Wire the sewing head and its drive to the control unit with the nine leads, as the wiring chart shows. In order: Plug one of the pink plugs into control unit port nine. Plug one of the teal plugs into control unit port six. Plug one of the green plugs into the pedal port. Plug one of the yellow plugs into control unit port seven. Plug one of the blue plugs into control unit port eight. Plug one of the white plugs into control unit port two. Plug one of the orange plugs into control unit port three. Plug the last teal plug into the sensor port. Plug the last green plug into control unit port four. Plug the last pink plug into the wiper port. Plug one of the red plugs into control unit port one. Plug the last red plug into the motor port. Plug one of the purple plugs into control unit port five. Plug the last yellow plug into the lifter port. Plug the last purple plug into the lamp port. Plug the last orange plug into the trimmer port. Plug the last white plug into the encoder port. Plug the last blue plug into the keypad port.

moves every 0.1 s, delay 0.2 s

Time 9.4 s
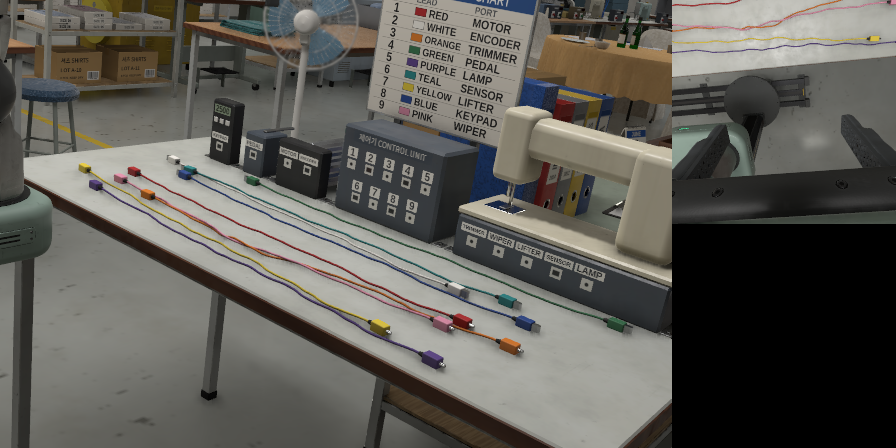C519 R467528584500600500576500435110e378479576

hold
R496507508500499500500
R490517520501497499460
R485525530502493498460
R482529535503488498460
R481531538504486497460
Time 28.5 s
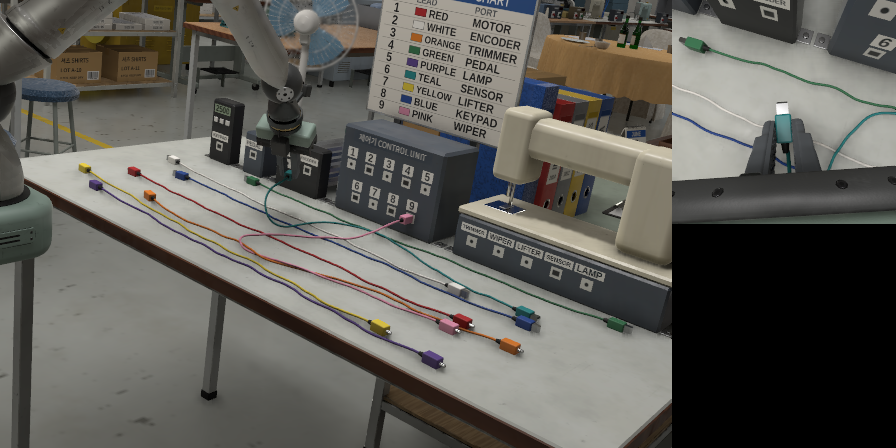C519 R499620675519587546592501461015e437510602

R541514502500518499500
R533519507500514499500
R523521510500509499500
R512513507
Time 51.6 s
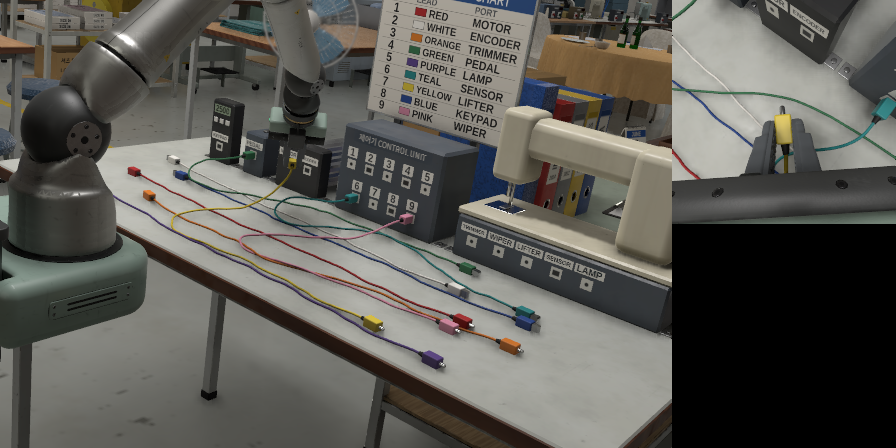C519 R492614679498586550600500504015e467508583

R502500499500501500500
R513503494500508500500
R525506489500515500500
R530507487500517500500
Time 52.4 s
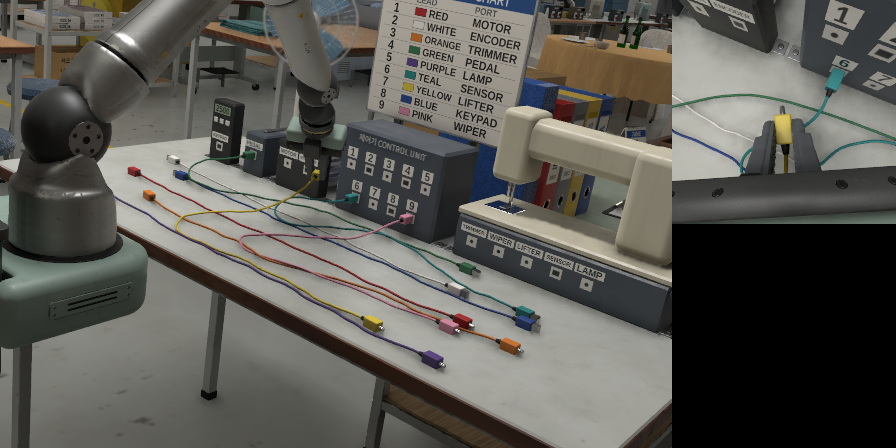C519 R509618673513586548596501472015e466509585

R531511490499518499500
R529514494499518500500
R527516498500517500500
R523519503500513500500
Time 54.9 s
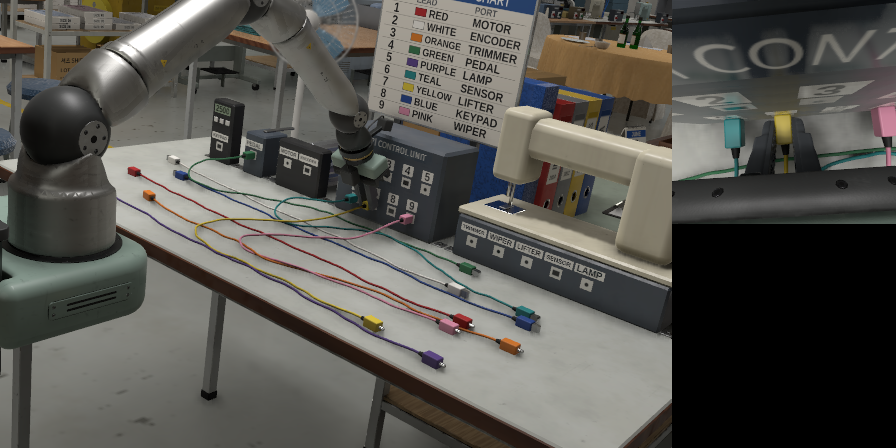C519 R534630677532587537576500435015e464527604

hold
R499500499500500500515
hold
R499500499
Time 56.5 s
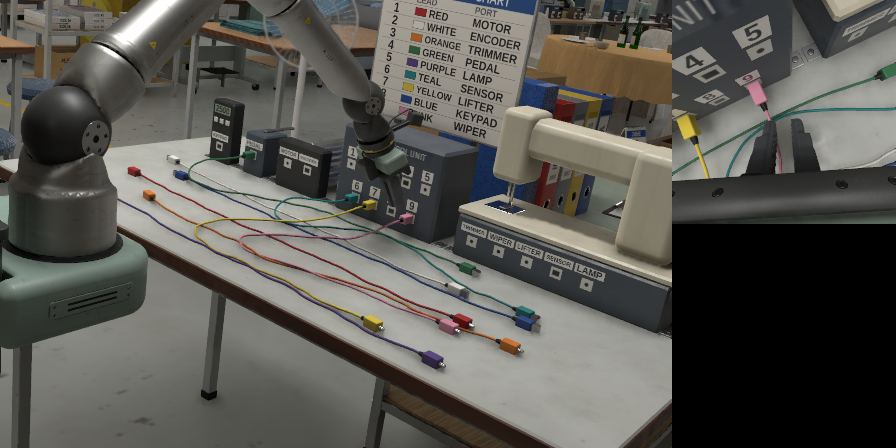C519 R549620645544587521541501409014e459515597

R526501455500518500500
R526501455500519499500
R526501455500519499500e507513506
R525501456500518500500
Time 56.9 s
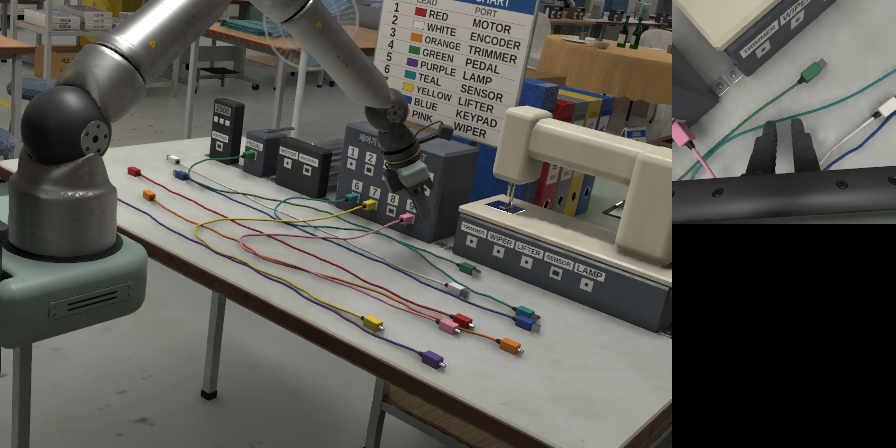C519 R562620625549587507514500401014e462518598

R526500456499518500500
R526501454499518500500
R525501455500518499500
R525501455500518499500
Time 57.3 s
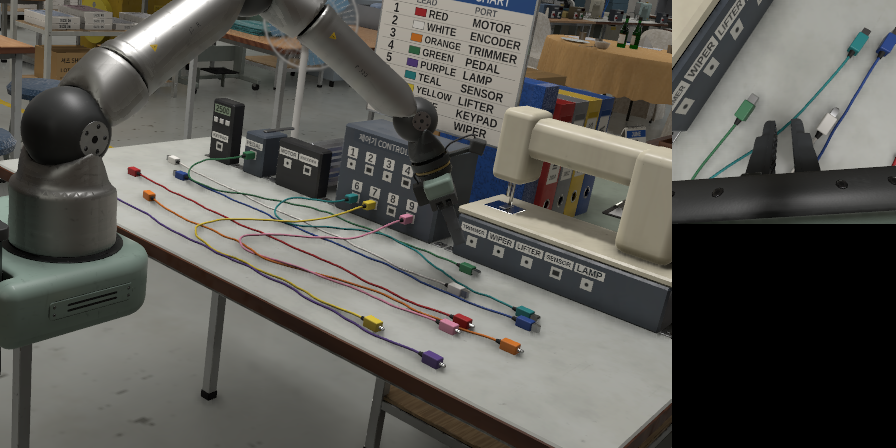C519 R574621605548587493486500401014e468525599

R524501455500518500500
R524501455500518500500
R524502455499519500500
R524504457499518499500
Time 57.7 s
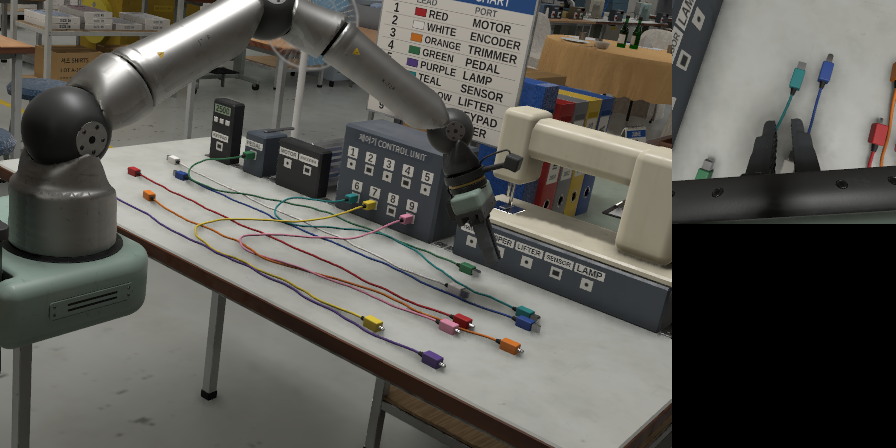C519 R586621586545587480459500409014e477533597

R519511465500516499500
R513515474500514500500
R507512487500508500500
R502504496
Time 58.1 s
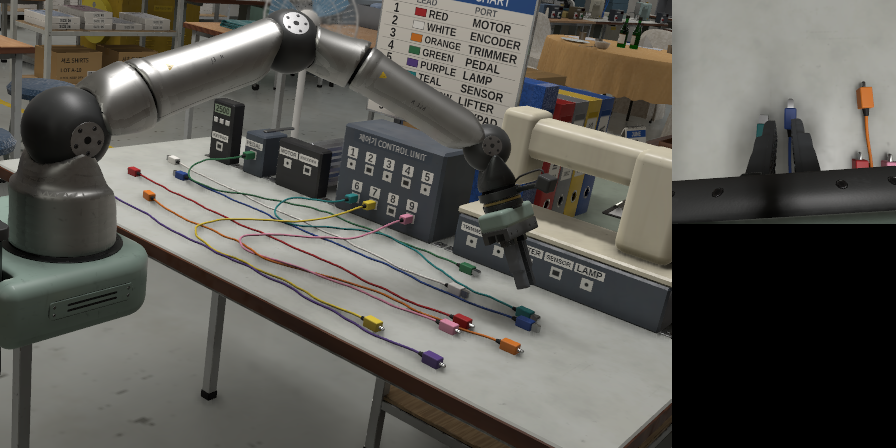C519 R596626570538587468436500423014e488545593

hold
hold
hold
hold
hold
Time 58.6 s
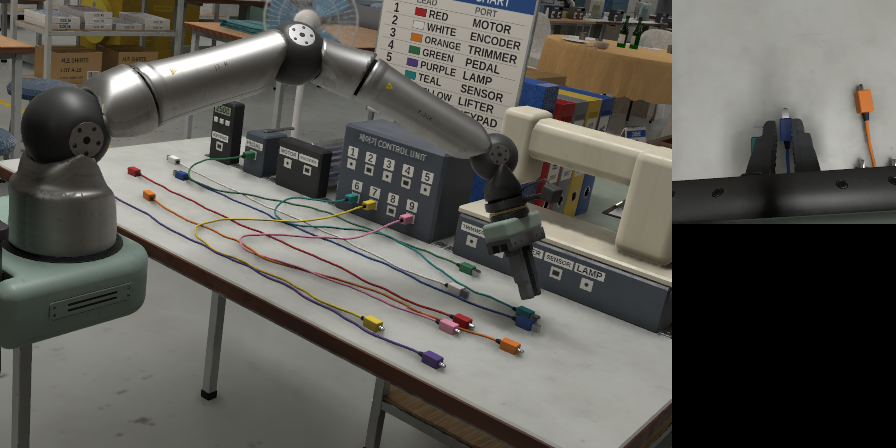C519 R596626569538587468435500424014e488546592

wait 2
R502507499505501495500
R504515498511501489500
R504517497513501487500
R503515497512501488500
R502511498507501493500
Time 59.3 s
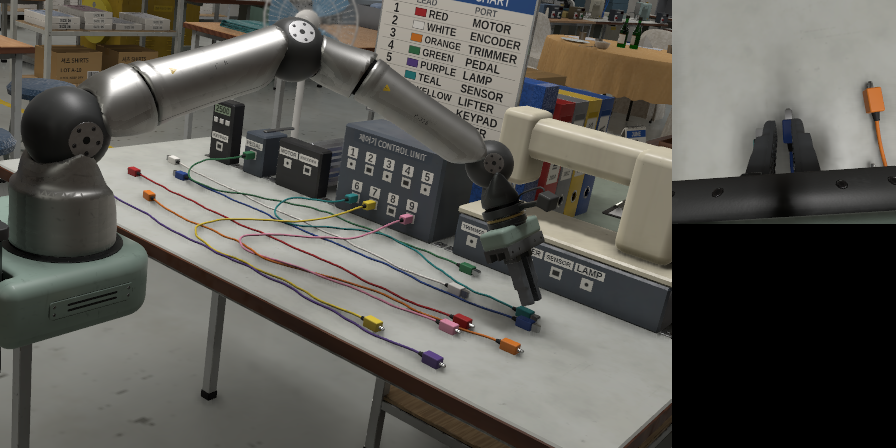C519 R598631569548585479435519426014e488542590

R500506499
R497503499501500500500
R494503495
R491503492
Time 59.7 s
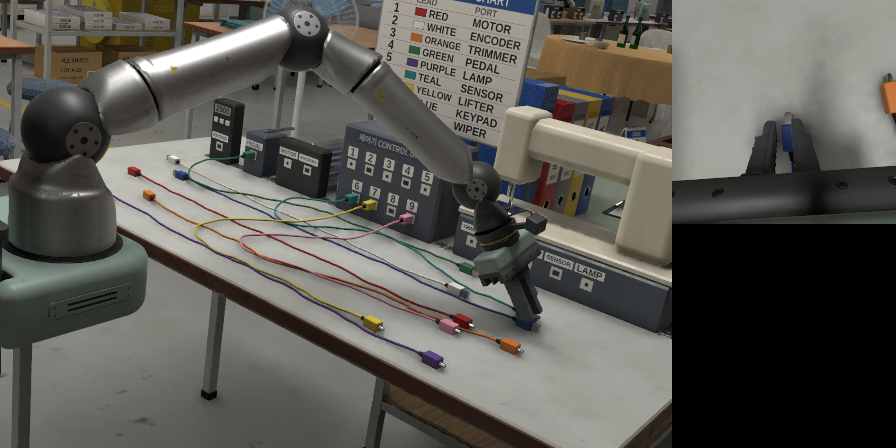C519 R598634568554583484436528428014e489539587

R489502491
R491502492
R493502493
R496498496
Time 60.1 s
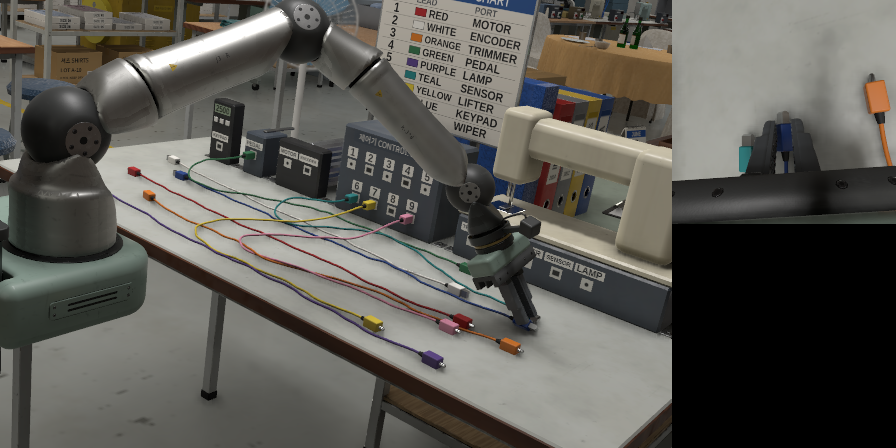C519 R594635564553583485436528428014e489535584

R499493499499500501514
R500493502494500505500
R501494506489500510500e496528528
R501494509487500513500e498533525
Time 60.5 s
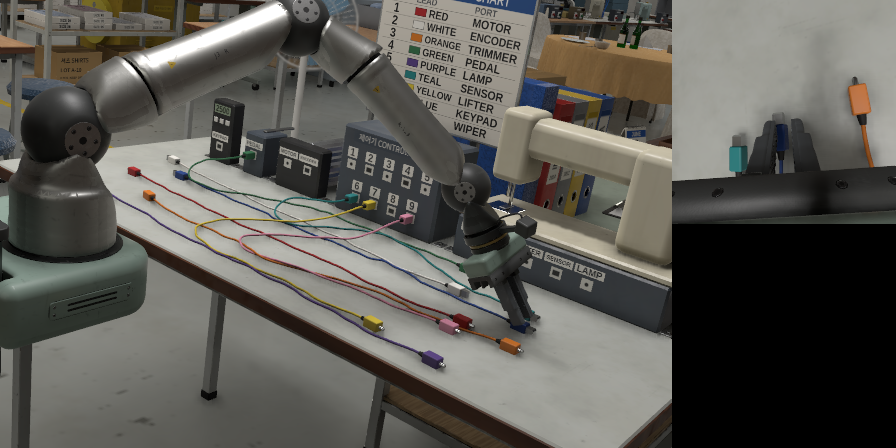C519 R593633563552584483436525428028e488535587

R500494508488500512500e501529516
R500496504493500507500
hold
hold
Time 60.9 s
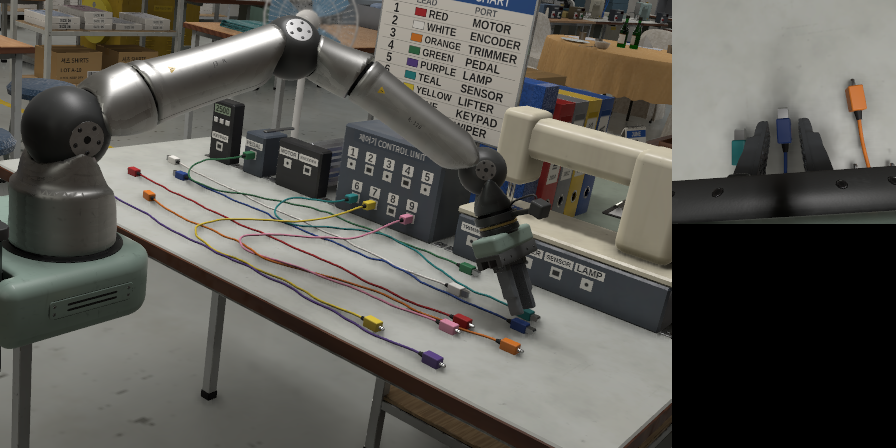C519 R593631566538587467434500425028e487547594

hold
R500505501499501500500
R500511500
R501517500
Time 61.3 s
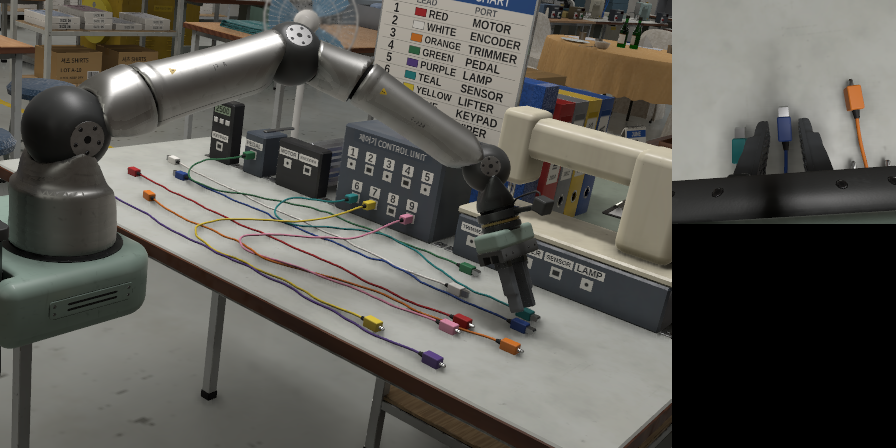C519 R593631566537586466433500425028e487548594

R500518500500500500494
R500512501
R500505500
hold
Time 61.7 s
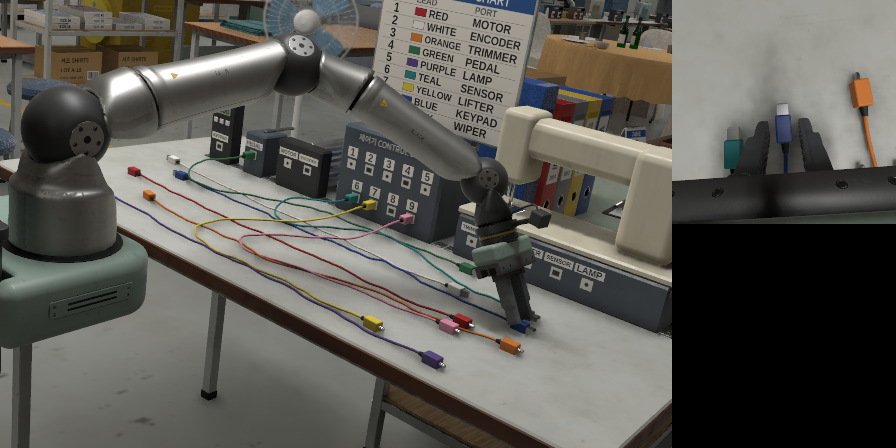C519 R593638566537586466433499426022e488552595

hold
R500500500501500500478
hold
R500500500500500500500
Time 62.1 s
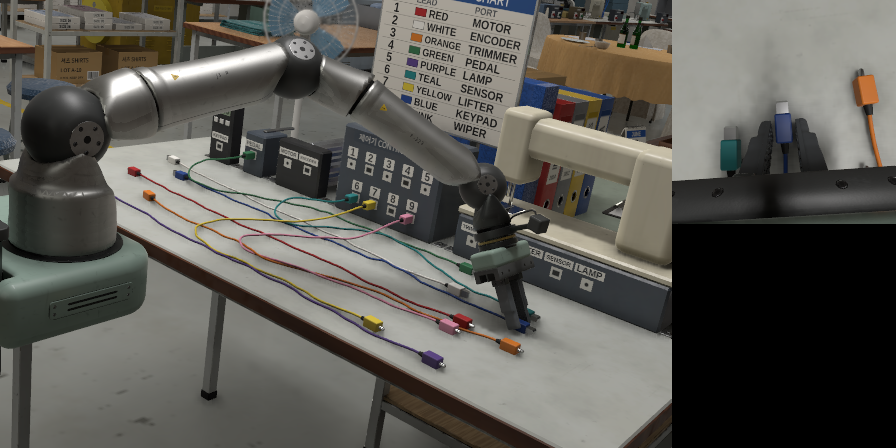C519 R593638566537586466433500426015e489552594

hold
hold
hold
R499484501500497500500
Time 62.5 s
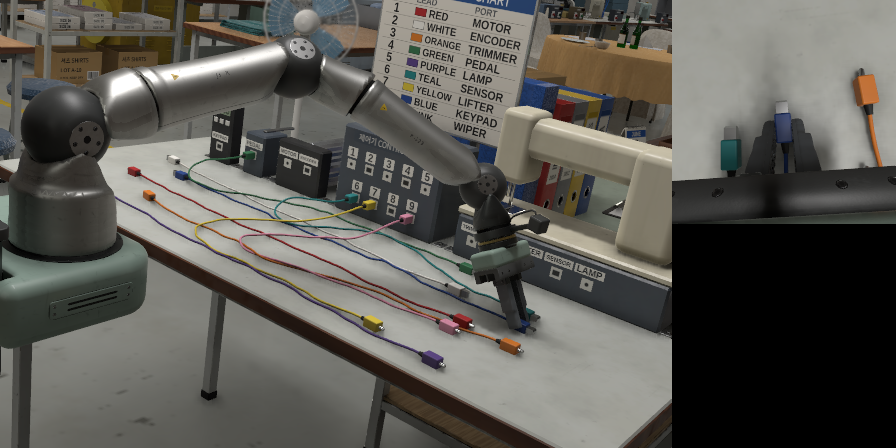C519 R593638566537587467433500426015e489552595

R496468502500493500500
R484463506500489500500
R471468511500485500500
R461475514500483500500
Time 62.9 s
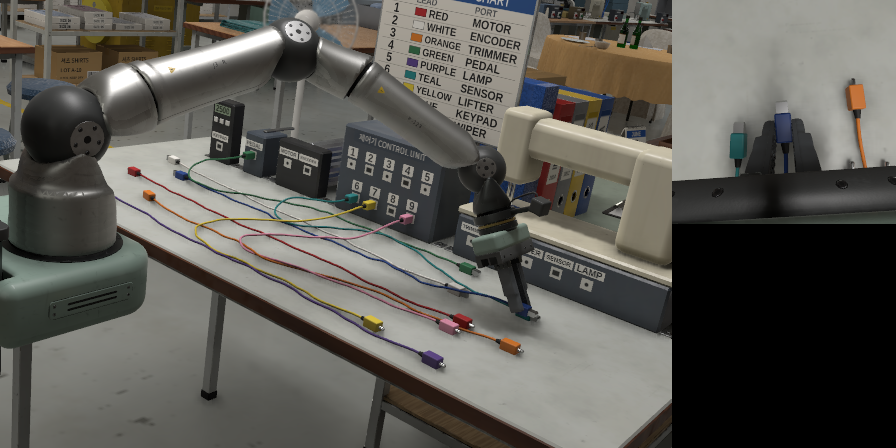C519 R588626568542586472444500417015e484540594

R457483515500482501500
R456489517499482501500
R455492518500483500500
R456494523500483500500
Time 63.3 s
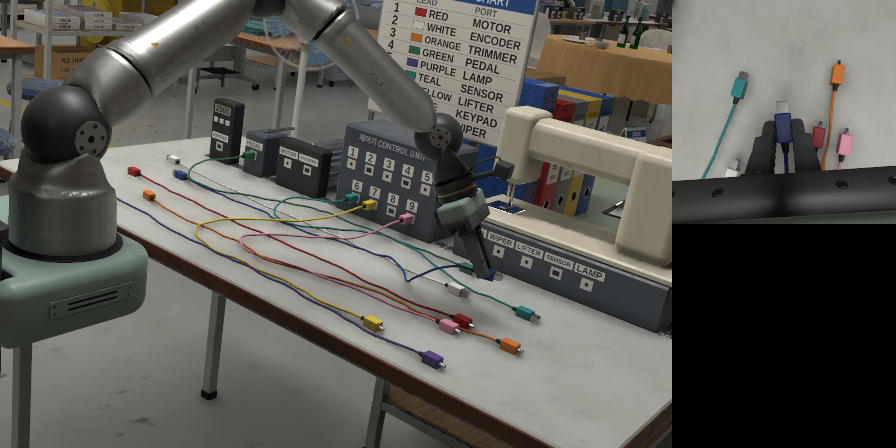C519 R571619573547586482465500406015e469517591

R460495529500483501500
R465497536500483501500
R471499541500483501500
R477501545500483501500
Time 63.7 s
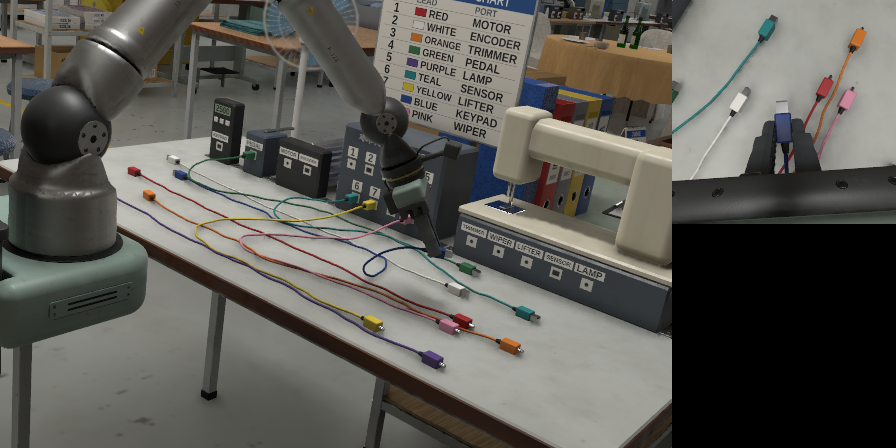C519 R551617587550586497495500400015e458503585

R482502548500483500500
R488503550500483500500
R492504551500482500500
R493505551501482500500
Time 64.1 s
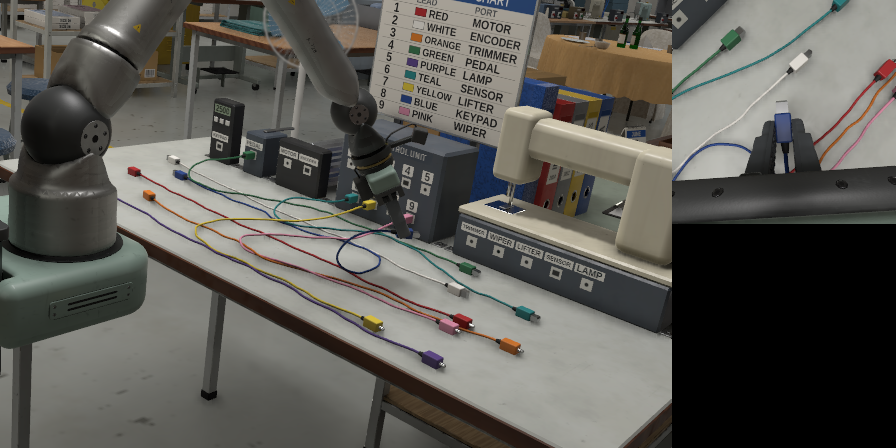C519 R543618609549587510521499402015e454501585

R493504551501483500500
R494504552500483500500
R494505551500482500500
R494506551501482501500
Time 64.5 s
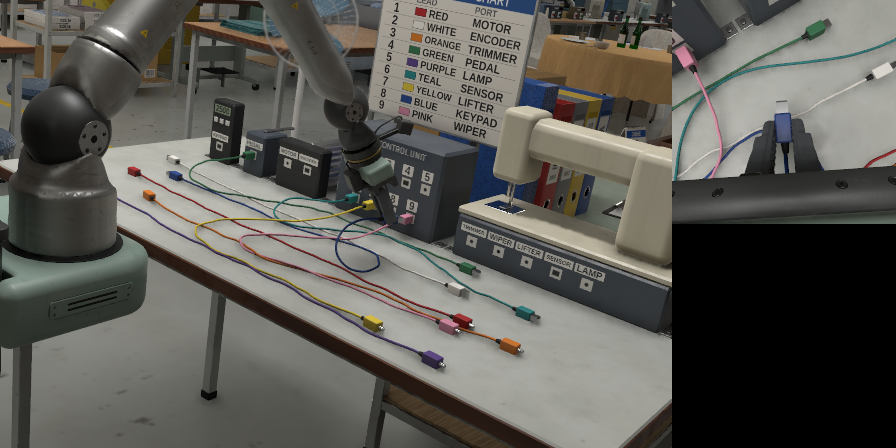C519 R539619629545587521544499410015e457504587

R495507551501483501500
R498511550500483500500
R500515547500483500500
R506519536501487500500
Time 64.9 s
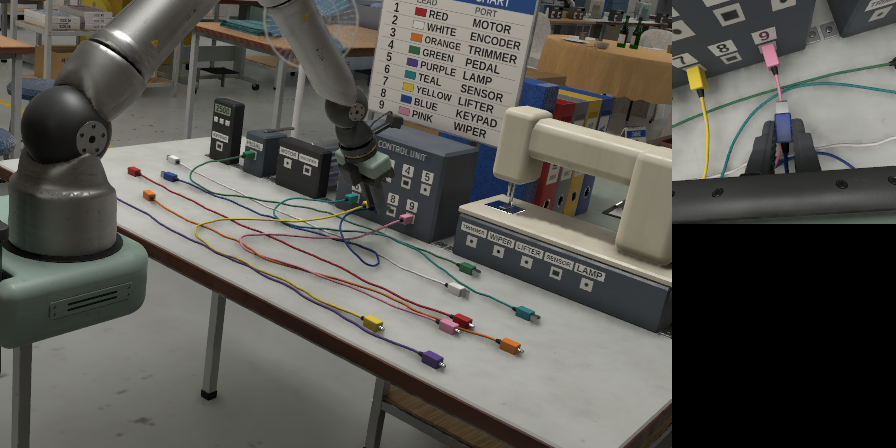C519 R536624654536587533569499427015e463510590

R510520524501492500500
R507513513
hold
hold
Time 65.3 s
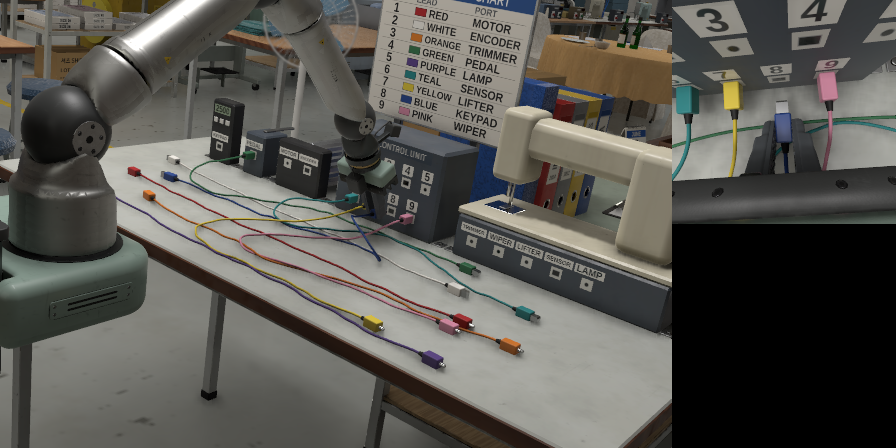C519 R538631663532587538576500435015e471520593

R500500499
hold
R500500500500499500500
hold
R503500502
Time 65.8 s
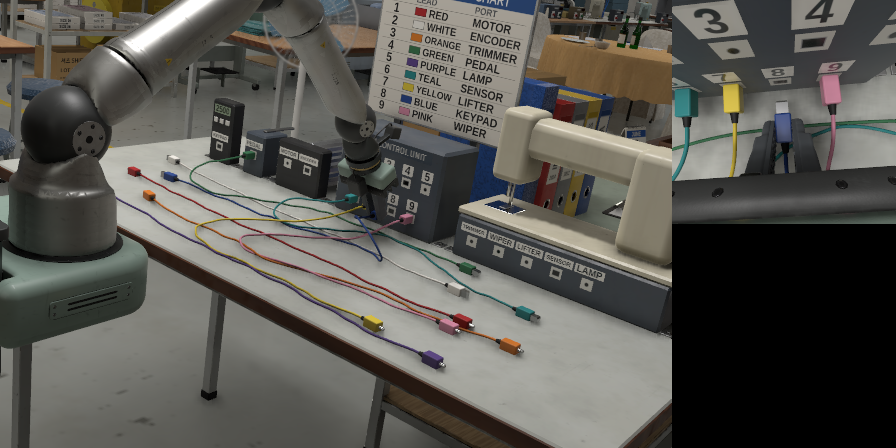C519 R538631663532587538576500435015e471520593

R507500507
R509500510
R508500509
R507500508
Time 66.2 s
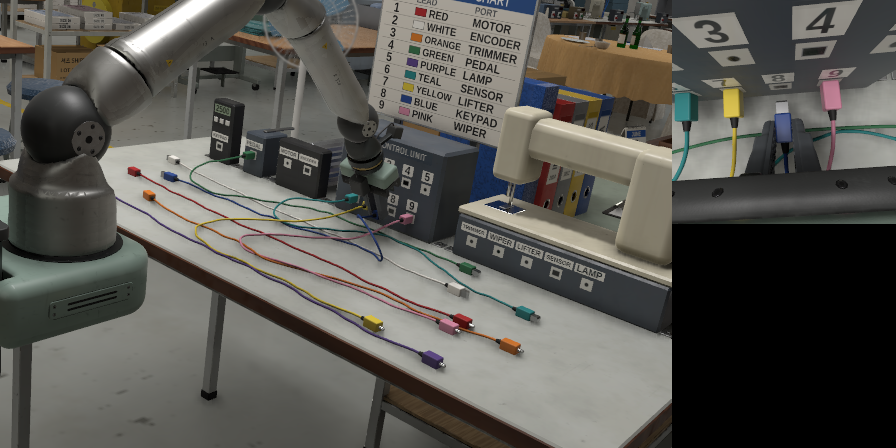C519 R540631665532587538576500436015e472522594

R507500508e499508507
R507501508
R507501508
R508501509501500499500
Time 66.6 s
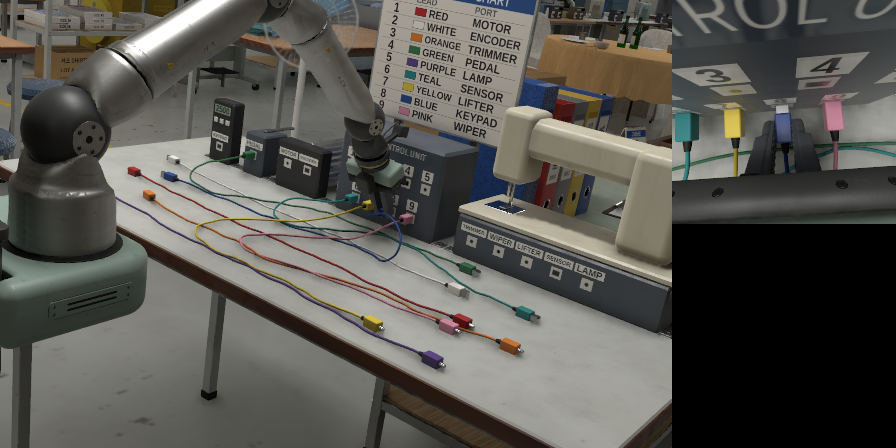C519 R543630668532587538576500436015e472525597

hold
R505501506
hold
hold
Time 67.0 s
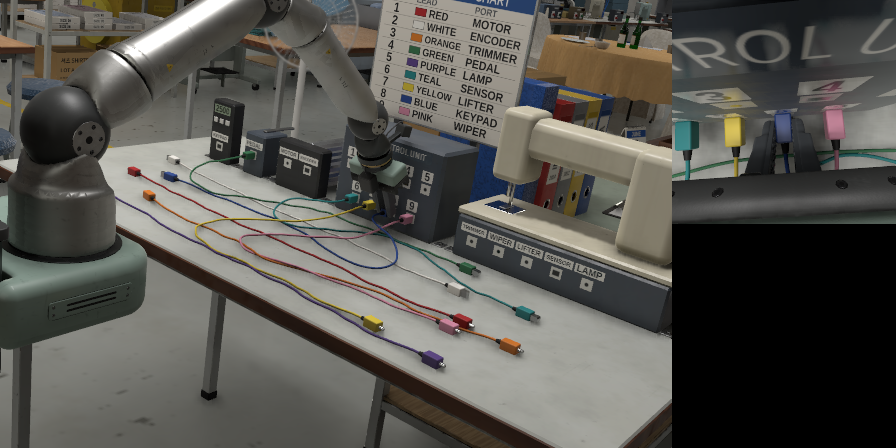C519 R543630669531587537576500435015e472526597

R502501503501500499500
R499501500500500500500
R499501499
hold
hold
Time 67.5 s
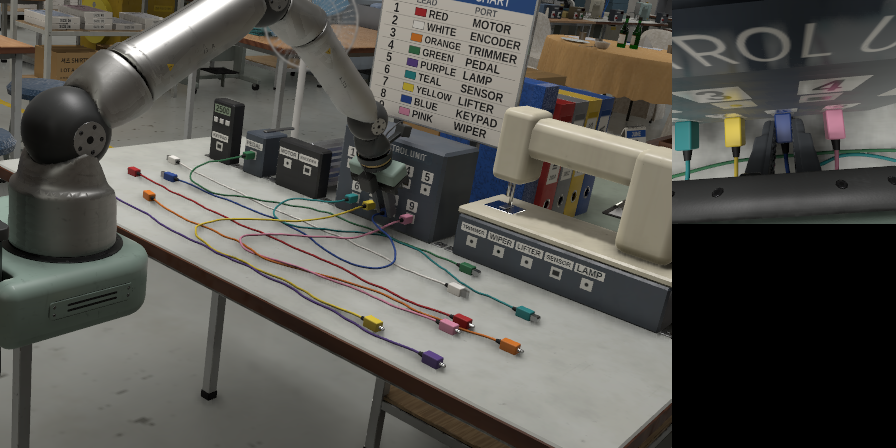C519 R543630669532587537576500435015e472526597

R499500499499500500515
hold
hold
R500500500
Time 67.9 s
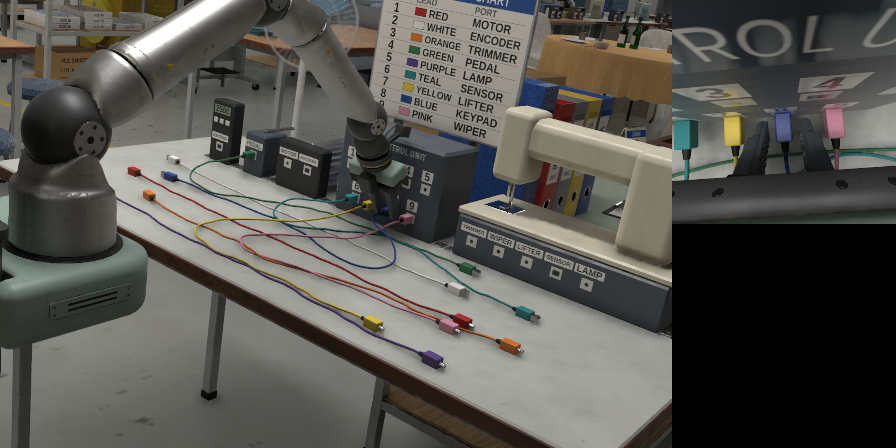C519 R543631669532587537576499435030e471526597

R498494496
R494482490500502500500
R495476483501506500500
R500481477500512500500
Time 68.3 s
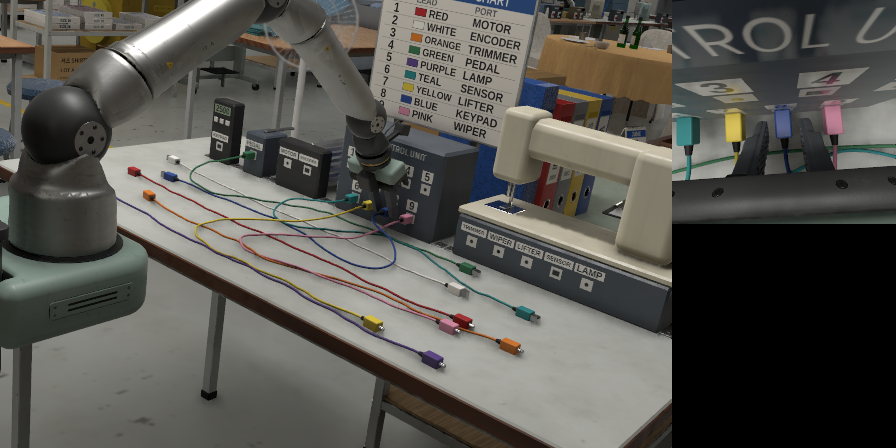C519 R542625666533587536575500434030e470522596

R506488472500517500484
R508492471500518500500
R511495470500518500500
R512498470500518500500
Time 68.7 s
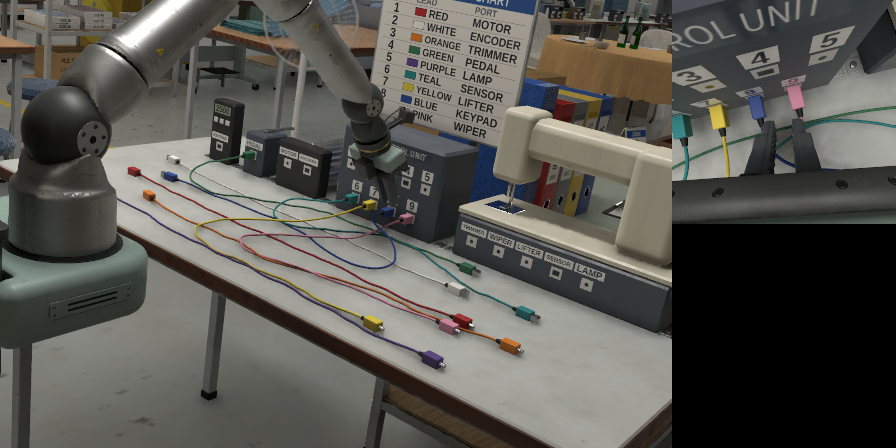C519 R545620654541587528556500417014e462515595

R512500470500517500500
R513501470500517500500
R513501470499518500500
R512501470499518500500
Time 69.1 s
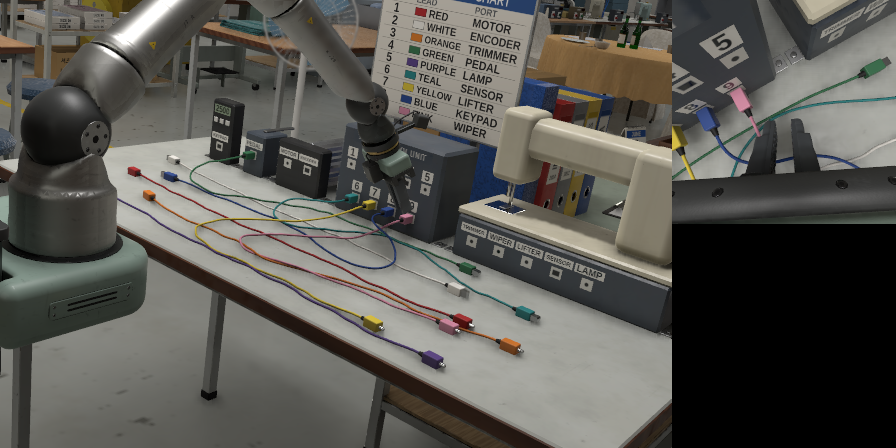C519 R550620642546587518535501406014e459515598

R512501471500517500500
R513501470500517499500
R512501470500518499500
R512501470499518500500
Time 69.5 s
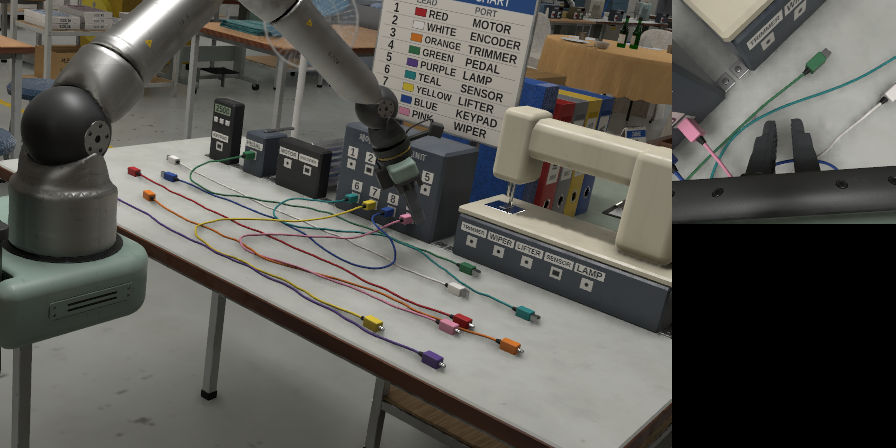C519 R557620629549587505509500400014e457519602

R512500470499517500500
R512501470500518500500
R511501470500518499500
R511501470500517499500
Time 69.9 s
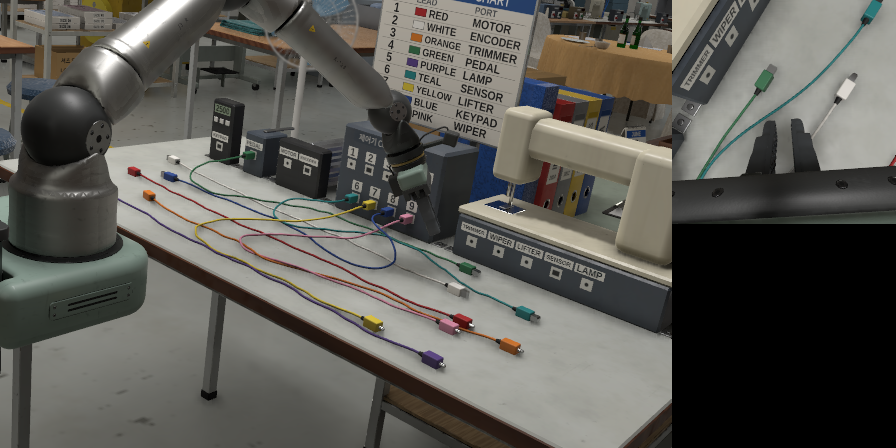C519 R563621616549587491481500402014e458524606

R511502470500517500500
R512504470500518500500
R510508474499517500500
R507513480499516500500
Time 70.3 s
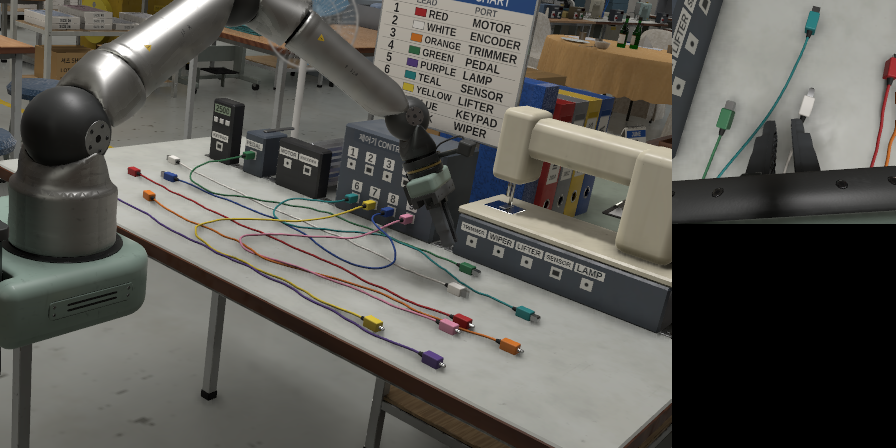C519 R568622603545587478455501411014e462530607

R504513486500512500500
R501507494500506500500
R500501499
hold
